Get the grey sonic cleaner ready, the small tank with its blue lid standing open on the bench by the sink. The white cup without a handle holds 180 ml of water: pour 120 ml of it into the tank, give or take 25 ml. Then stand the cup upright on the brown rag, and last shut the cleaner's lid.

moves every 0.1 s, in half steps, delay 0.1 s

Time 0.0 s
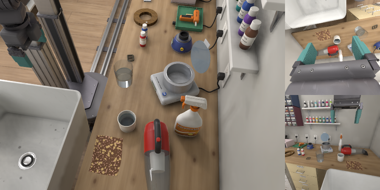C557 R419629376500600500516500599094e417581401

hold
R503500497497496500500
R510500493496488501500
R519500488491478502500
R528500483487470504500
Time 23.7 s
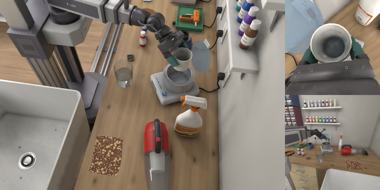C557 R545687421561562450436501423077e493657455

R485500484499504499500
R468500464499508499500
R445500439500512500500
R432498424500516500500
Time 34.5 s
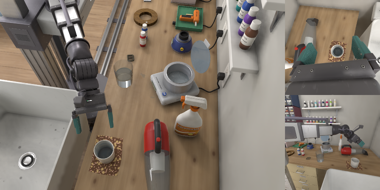C557 R465669331516560422402500480094e447641392

R500478500e500476497
hold
hold
hold
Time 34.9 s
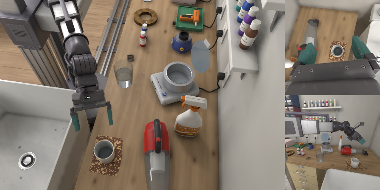C557 R465665331516562423402500480094e448635392

hold
hold
hold
hold
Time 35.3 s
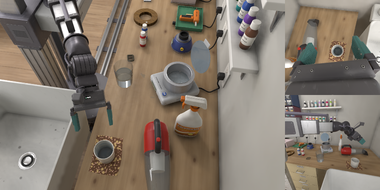C557 R465666331516561423402500480094e448636392

hold
hold
hold
hold
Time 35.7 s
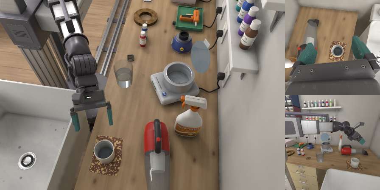C557 R465666331516561423402500480094e448636392

R516504515506498495460
R537510534511496488460
R561514555517492480460
R579516572521488476500
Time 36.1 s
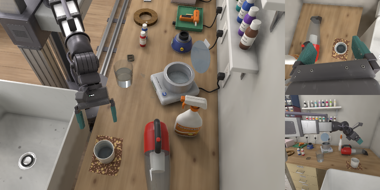C557 R469667335521564426403506478094e449635393

R588516582525486474500
R589514587527486473460
R588510588528486472460
R588506588528486472460
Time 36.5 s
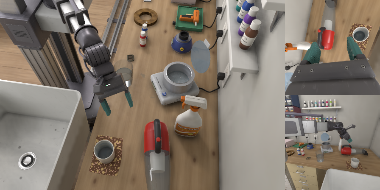C557 R486670351538570439408527473067e455636401

R588504591527484473460
R588500591528484474460
R586496592528484474460
R586492592528484474465
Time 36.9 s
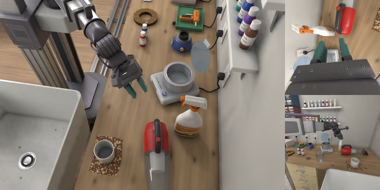C557 R501670366554571454416545471035e461636409

R583490592527484476500
R583486592528482477500
R583484592528484477500
R583482592528484477500
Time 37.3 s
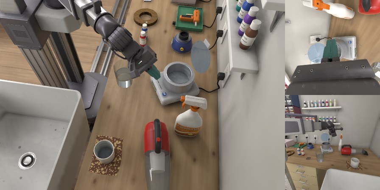C557 R519668386570567476429565474000e468635417

R583480592528484477500
R583478589528484480500
R585478588528486480500
R586476586526488481500
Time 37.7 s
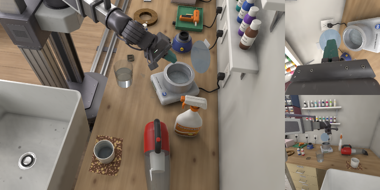C557 R536664404580560495441578481000e477635423

R586476584528488483500
R591476580525488486500
R597482566519492491500
R602490553510496496500
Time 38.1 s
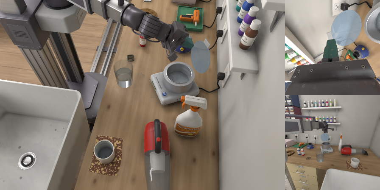C557 R553660420586550510450586491000e489636429

R600496539
R590502531500500503500
R579514525500500508500
R565522522498500515500
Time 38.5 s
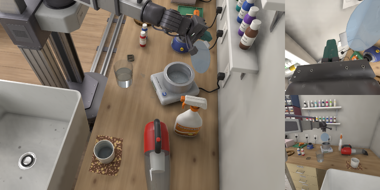C557 R569660427586550512450587493000e506635433

R545528514498500518500
R526526508498500518500
R511518503498500513500
hold
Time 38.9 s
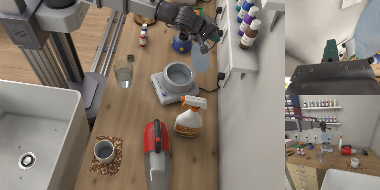C557 R579665430579561511440580492000e518635436

hold
hold
hold
hold
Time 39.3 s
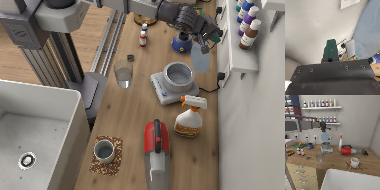C557 R580666430578562511439579491000e519635436

hold
R499510499498500507500
R494520497496500514500
R479524492498500518500
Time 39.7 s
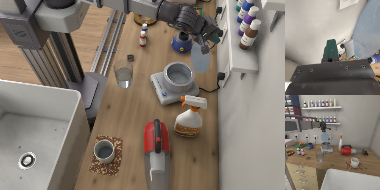C557 R579667430576564511437577491000e520635436

R461522487498500518500
R447516483499500514500
R443512482500500508500
R440506481500500506500
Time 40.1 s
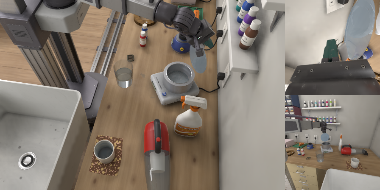C557 R573670428570571510430570490000e517635435

R439504480
R439506480498500504500
R440508479500500506500
R442510480500500508500
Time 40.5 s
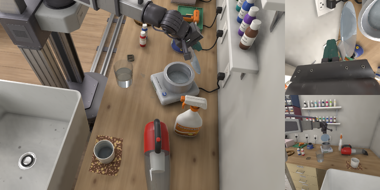C557 R560671423567574509427568489000e507635432

R440514479499500511500
R439518480498500515500
R442522480496500520500
R451520485496500520500
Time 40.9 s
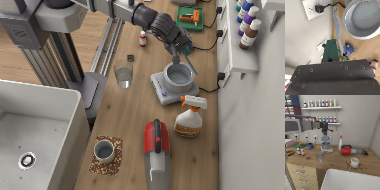C557 R548674419561579509422561489000e499635429

R465518488498500518500
R481512493498500513500
hold
R499502499
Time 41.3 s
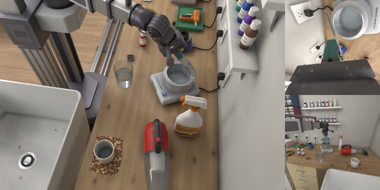C557 R542677417553585508416553488000e496635428

hold
R500500500
hold
hold
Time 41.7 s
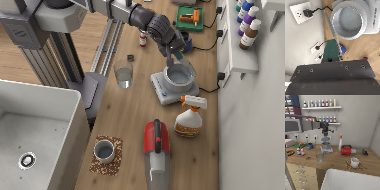C557 R542677417552585507416552488000e496635428

hold
hold
hold
hold
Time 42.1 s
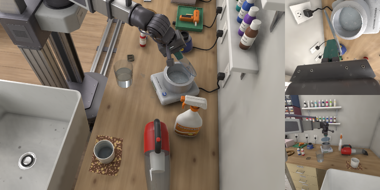C557 R542677417552585507416552488000e496635428

hold
hold
hold
hold
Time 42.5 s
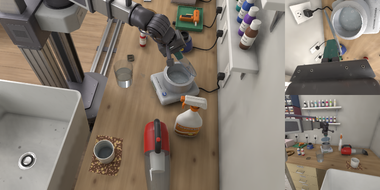C557 R542677417552585507416552488000e496635428

hold
R500506500e500506500
R500520500e500520500
R500536500e500536500
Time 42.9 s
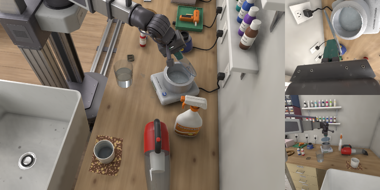C557 R542678417552585507416552488000e496636428

R500550500e503546500
R500562500e506550500
R500562500e506550500
R500560500e503550500
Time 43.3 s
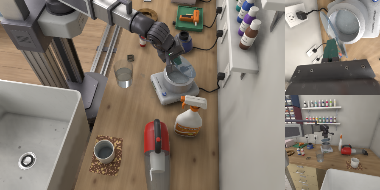C557 R542687417551586507415551488000e496644428

R500558500e501548499
R500558500e501548499
R500558500e501548499
R500554500e499548499
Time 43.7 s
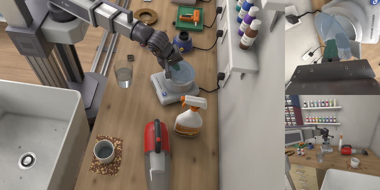C557 R542696417551586507415551488000e497654428

R500542500e494546500
Re496526498
hold
R500498500
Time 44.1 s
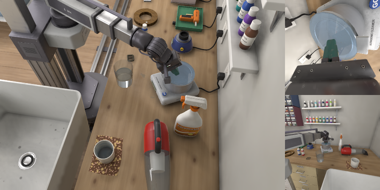C557 R542704417552585507416552488000e496662428

hold
hold
hold
hold
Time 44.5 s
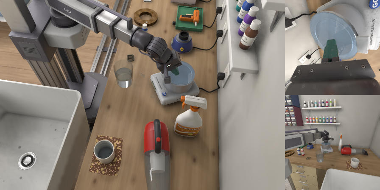C557 R542704417552585507416552488000e496662428

hold
hold
hold
hold
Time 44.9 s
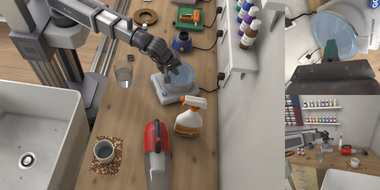C557 R542704417552585507416552488000e496662428

R500502500
R500504500500500503500
hold
R500502500498500504500
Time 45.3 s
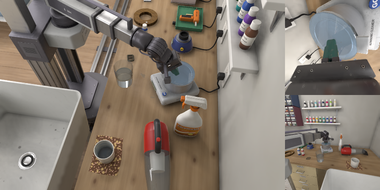C557 R542704417551586507415552488000e496662428

R500502500498500504500
R500504500
R500504500500500503500
R500504500500500503500
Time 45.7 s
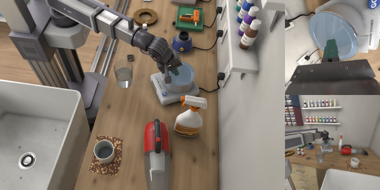C557 R542705417549587507414550487000e497662429

R500500500
R500500500500500500500
hold
hold
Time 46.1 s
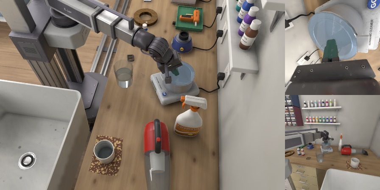C557 R542705417549587507414549487000e497662428

hold
hold
hold
hold
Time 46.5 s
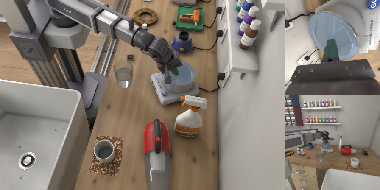C557 R542705417549587507414549487000e497662429

hold
R504494504502500496500
R511486512504500486500
R516476526504500475500
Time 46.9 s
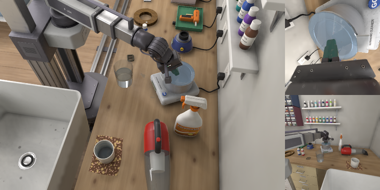C557 R542704418551586507415551488000e497662429

R515468538505498466540
R509462551505496463540
R501460561506496465540
R492458575507494466540
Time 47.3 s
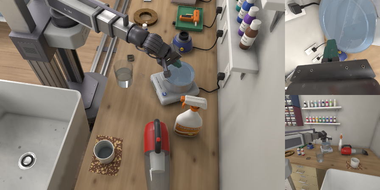C557 R545698426568573511428568488000e492662434

R482458587507492469540
R471466593504492475540
R463474593502490482540
R464486576502490490540
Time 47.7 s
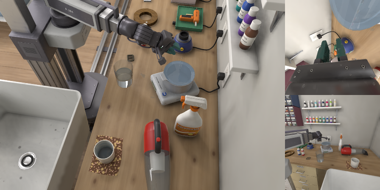C557 R540691443579559516443581488027e482662446

R470492557502492496540
R483498532501496499540
R492498512501498499540
R500500500500500500536
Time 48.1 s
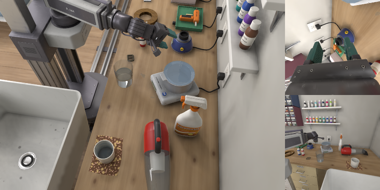C557 R535689452580556520446583486063e474662455

R501500499
hold
hold
hold
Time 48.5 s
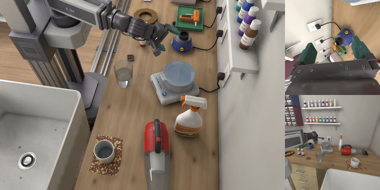C557 R535689452581556520446583486094e474662455

hold
hold
hold
hold
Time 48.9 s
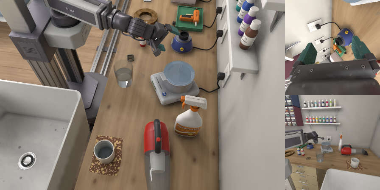C557 R535689452581556520446583486094e474662455

hold
hold
hold
hold
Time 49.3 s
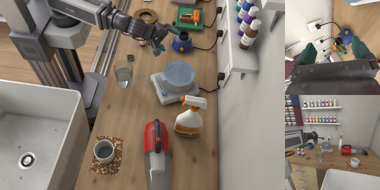C557 R535689452581556520446583486094e474662455

hold
hold
hold
hold
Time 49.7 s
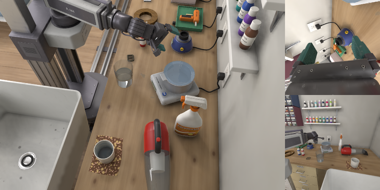C557 R535689452581556520446583486094e474662455

done
